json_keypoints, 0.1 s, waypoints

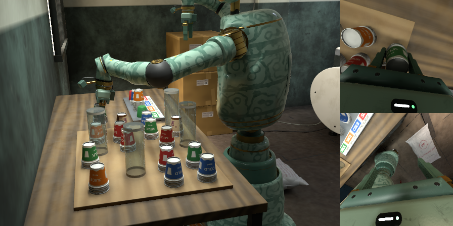R 350 -263 327, 0 0 -100, 0 -100 0, 110. L 574 352 75, 15 9 -98, 49 -87 -1, 55. Base. Camera -35 1534 519, 25 -92 -31, -97 -26 -2
{"right": {"points": [350.1, -263.3, 446.7, 349.9, -198.4, 326.7, 350.0, -328.4, 326.7]}, "left": {"points": [555.4, 341.3, 192.7, 592.1, 319.7, 74.5, 555.7, 384.9, 74.8]}, "base": [0.0, 0.0, 0.000]}

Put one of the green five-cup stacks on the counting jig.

{"right": {"points": [349.4, -263.2, 446.2, 349.3, -198.2, 326.2, 349.3, -328.2, 326.2]}, "left": {"points": [541.0, 318.5, 222.8, 575.2, 294.6, 104.5, 544.2, 361.1, 104.8]}, "base": [0.0, 0.6, 0.000]}
